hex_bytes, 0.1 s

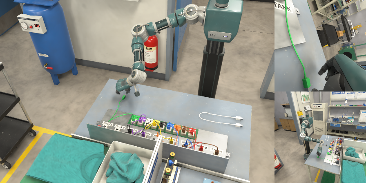R -152 1140 1220, -3 91 42, -100 0 -8, 22, tips 15 21 125, 15 73 126, 6 43 74, -10 40 66, -22 40 59. Base. Camera 2003, -4 68 73, 100 5 0

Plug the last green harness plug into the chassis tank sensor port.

7FE8237FE8A48A597EC64800800800800800800800800800800800800800800800800800800
